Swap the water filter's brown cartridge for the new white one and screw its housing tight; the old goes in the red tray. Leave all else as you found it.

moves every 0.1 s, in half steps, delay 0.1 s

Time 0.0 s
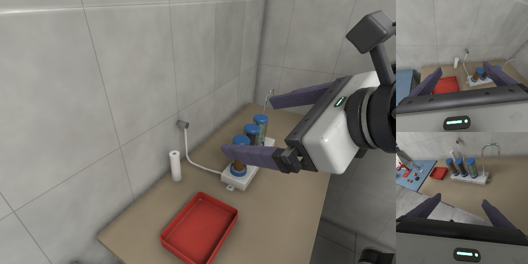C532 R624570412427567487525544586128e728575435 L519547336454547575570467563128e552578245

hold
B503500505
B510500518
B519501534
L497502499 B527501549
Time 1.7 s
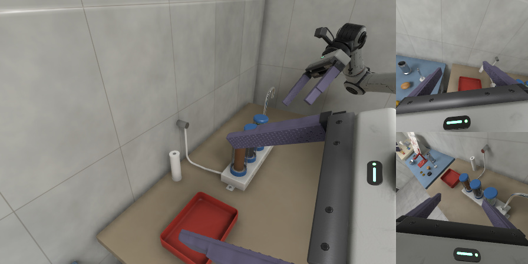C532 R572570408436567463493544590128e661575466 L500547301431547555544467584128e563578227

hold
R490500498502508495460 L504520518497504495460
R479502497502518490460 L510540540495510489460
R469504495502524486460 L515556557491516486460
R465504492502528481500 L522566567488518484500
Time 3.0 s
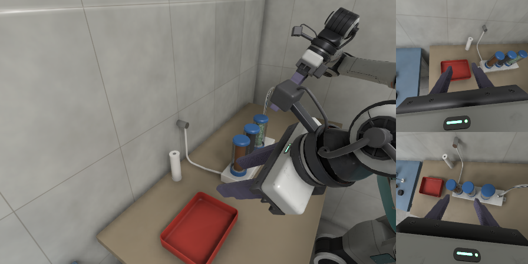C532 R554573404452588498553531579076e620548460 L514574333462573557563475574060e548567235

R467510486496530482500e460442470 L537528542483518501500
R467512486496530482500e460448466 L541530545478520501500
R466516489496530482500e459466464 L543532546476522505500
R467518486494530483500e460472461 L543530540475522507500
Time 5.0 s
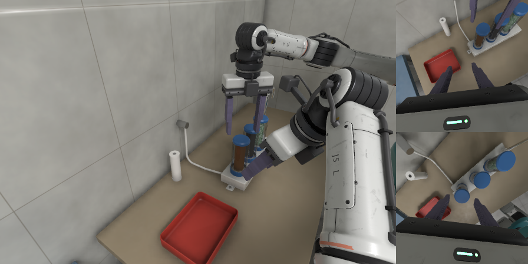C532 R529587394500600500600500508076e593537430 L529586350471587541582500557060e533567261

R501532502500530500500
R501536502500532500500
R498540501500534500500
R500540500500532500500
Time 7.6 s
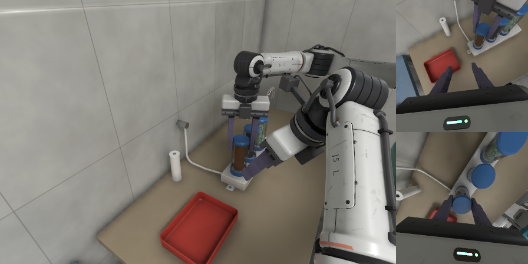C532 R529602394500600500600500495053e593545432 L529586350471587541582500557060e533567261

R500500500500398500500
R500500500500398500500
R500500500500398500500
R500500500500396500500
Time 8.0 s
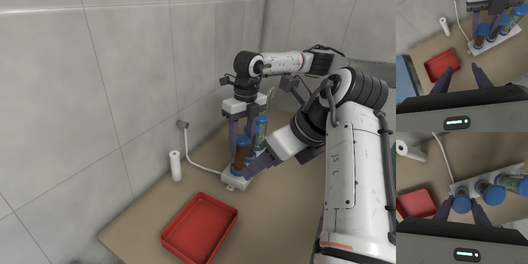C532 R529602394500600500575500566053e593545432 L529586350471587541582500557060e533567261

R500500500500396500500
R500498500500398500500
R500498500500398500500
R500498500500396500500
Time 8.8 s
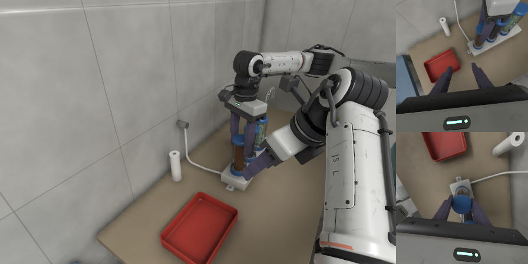C532 R529602394500600500434500575053e593544432 L529586350471587541582500557060e533567261

R501498502500396500500
R501498502500398500500
R501498502500398500500
R501498502500398500500
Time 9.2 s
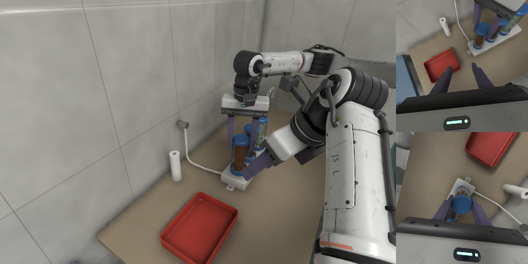C532 R529602394500600500400500506053e593544432 L529586350471587541582500557060e533567261

R501498502500398500500
R501498502500396500500
R499498503500396500500
R499498503500398500500
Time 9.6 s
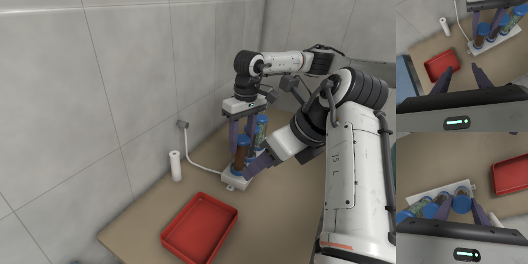C532 R529602394500600500426500433053e593544432 L529586350471587541582500557060e533567261

R498498501500398500500
R498498501500396500500
R498498501500396500500
R498498501500404500500
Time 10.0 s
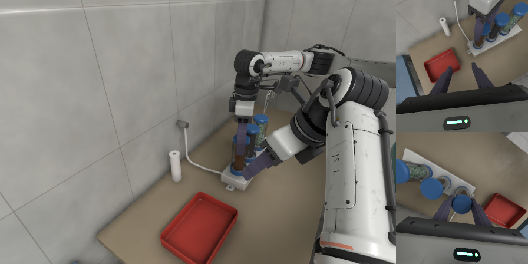C532 R529601394500600500495500400053e593544432 L529586350471587541582500557060e533567261

R498498501500442500500
R498498501500480500500
hold
hold
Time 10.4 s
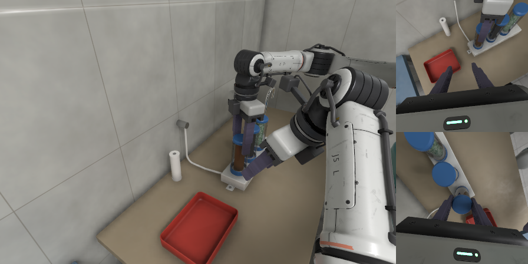C532 R529601394500600500531500405053e593544432 L529586350471587541582500557060e533567261

R498498501500502500513
hold
hold
hold
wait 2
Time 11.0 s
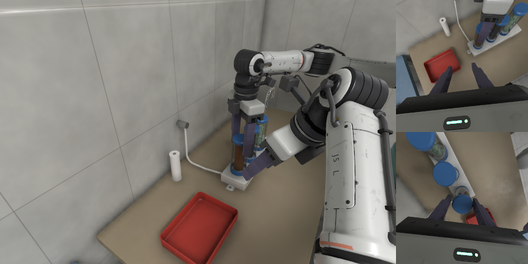C532 R529601394500600500531500405066e593544432 L529586350471587541582500557060e533567261

R501502497500508500500
R502502499500544500500
R500500500500584500500
R500500500499604498500
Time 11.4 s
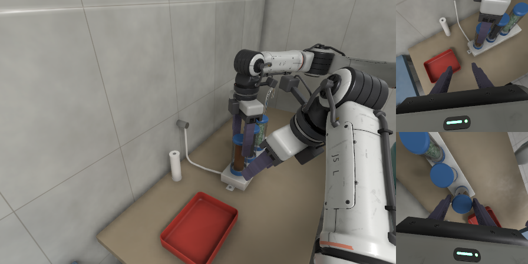C532 R529601394500600500508500400066e593544432 L529586350471587541582500557060e533567261

R500500500499606498500
R500500500500606500500
R500500500500606500500
R500500500500606500500
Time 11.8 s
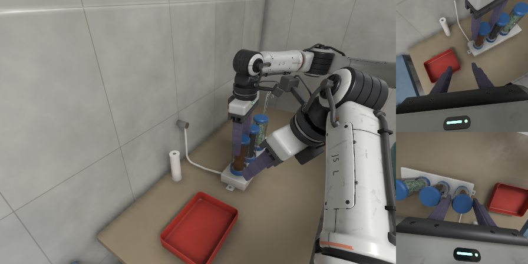C532 R529601394500600500433500426066e593544432 L529586350471587541582500557060e533567261

R500500500500606500500
R500500500500606500500
R500500500500606500500
R500500500500606500500
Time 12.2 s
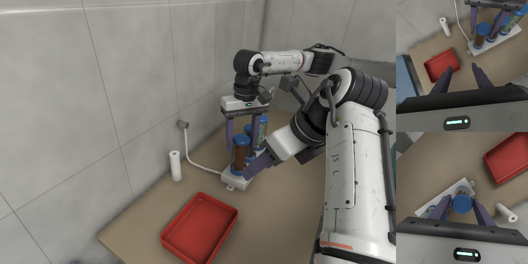C532 R529601394500600500400500498066e593544432 L529586350471587541582500557060e533567261

R500500500500606500500
R500500500500606500500
R500500500500606500500
R500500500500606500500
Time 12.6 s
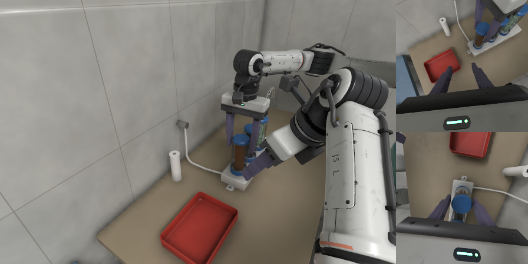C532 R529601394500600500430500571066e593543432 L529586350471587541582500557060e533567261

R500500500500606500500
R500500500500606500500
R500500500500606500500e500504500
R500500500500606500500
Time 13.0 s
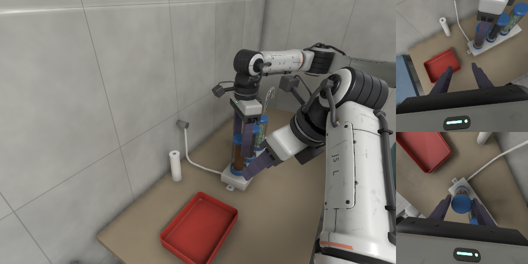C532 R529601394500600500503500600066e593544432 L529586350471587541582500557060e533568261

R500500500500606500500
R500498500500606500500
R500500500500606500500
R500500500500608500500
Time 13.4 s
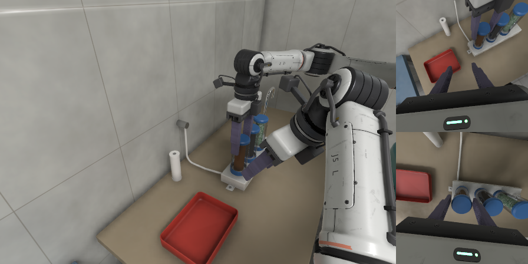C532 R529601394500600500575501566066e594544432 L529585350471587541582500557060e533568261

R500500500500608500500
R500500500500606500500
R500500500500606500500
R500500500499606498500
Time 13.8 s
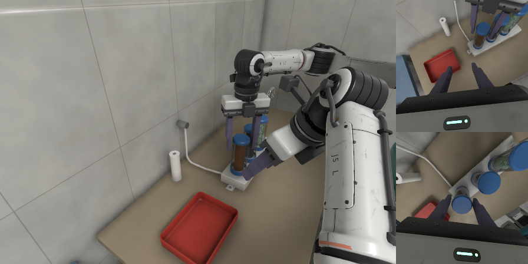C532 R529601394499600500600501491066e594543432 L529586350471587541582500557060e533568261

R502500499499598498500
R500500500500560500500
R500500500500520500500
hold
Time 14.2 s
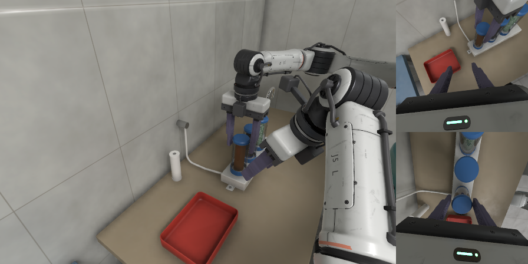C532 R529601394500600500579500438066e593543432 L529586350471587541582500557060e533568261

R500500500500500500478
hold
hold
hold
hold
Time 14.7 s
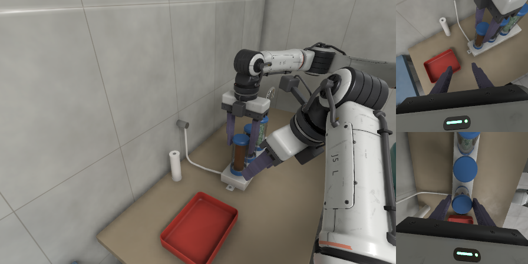C532 R529601394500600500578500438054e593543432 L529586350471587541582500557060e533568261

hold
R500500500500492500500
R500500500500454500500
R500500500500414500500
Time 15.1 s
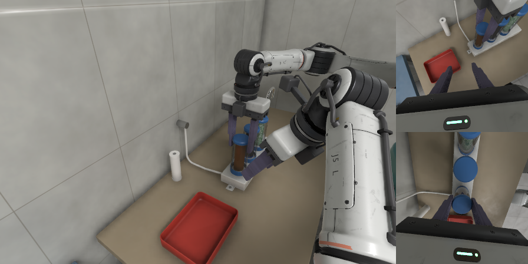C532 R529601394500600500583500444054e593543432 L529586350471587541582500557060e533568261

R500500500500398500500
R500500500500396500500
R500500500500394500500
R500500500501394502500
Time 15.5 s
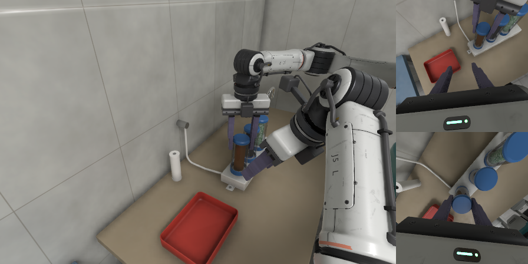C532 R529601394500600500599500517054e593543432 L529586350471587541582500557060e533568261

R500500500501394502500
R500500500501394502500
R500500500501392502500
R500500500500392500500
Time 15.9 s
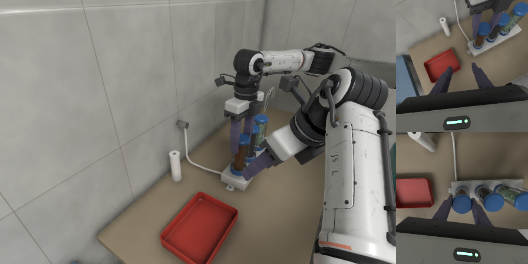C532 R529601394500600500555500583054e593543432 L529586350471587541582500557060e533568261

R500500500500394500500
R500500500498394501500
R500500500498394501500
R500498500498394501500
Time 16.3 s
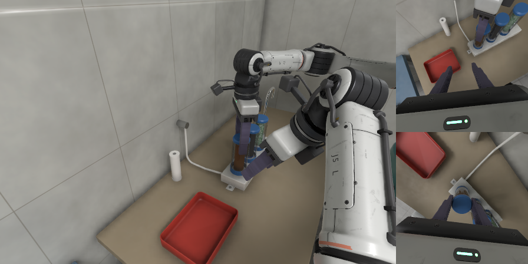C532 R529601394500600500477500597054e593543432 L529586350471587541582500557060e533568261

R500498500498394501500
R500498500498394501500
R500498500498394501500
R500498500498394501500
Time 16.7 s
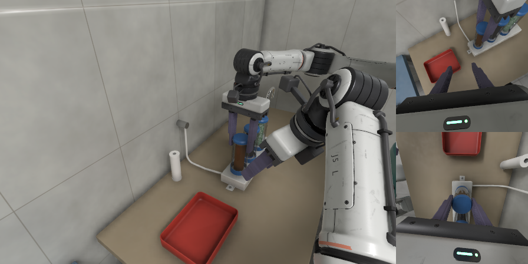C532 R529601394500600500414500550054e593544432 L529586350471587541582500557060e533568261

R500498500498394501500
R500498500500394500500
R500498500500394500500
R500498500499394498500
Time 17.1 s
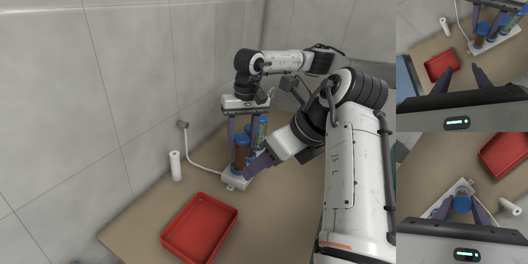C532 R529601394500600500404500472054e593544432 L529586350471587541582500557060e533568261

R501498502499394498500
R501498502499394498500
R500498500500394500500
R500498500500394500500
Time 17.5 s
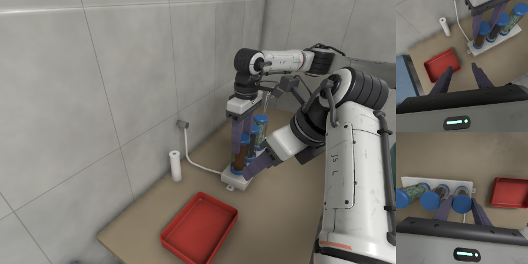C532 R529600394500600500454500411054e593544432 L529586350471587541582500557060e533568261

R500498500500392500500
R500498500500400500500
R500498500500440500500
R500498500500480500500
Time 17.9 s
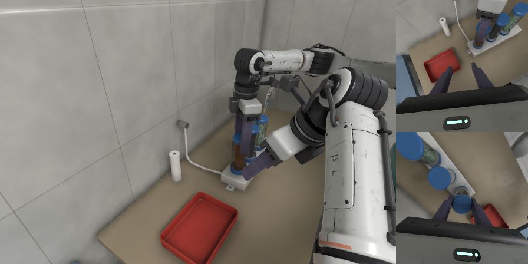C532 R529600394500600500527500404054e593544432 L529586350471587541582500557060e533568261

hold
hold
R500500500500500500512
hold
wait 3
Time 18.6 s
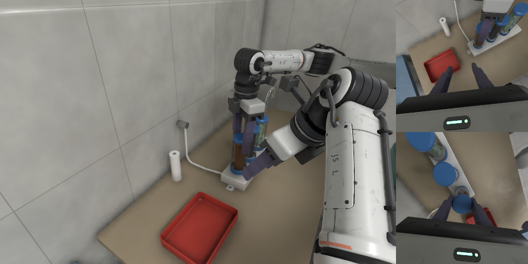C532 R529600394500600500530500405062e593544432 L529586350471587541582500557060e533568261

hold
R500500500500506500500
R500500500500544500500
R500500500500586500500
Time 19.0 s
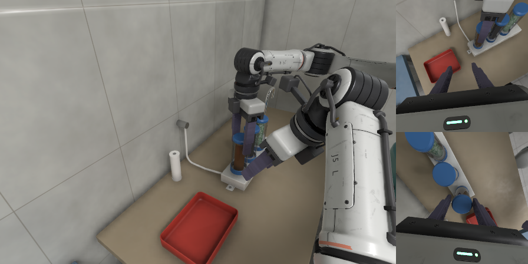C532 R529600394500600500524500403066e593544432 L529586350471587541582500557060e533568261

R500500500499604498500
R500500500499606498500
R500500500500606500500
R500500500500606500500
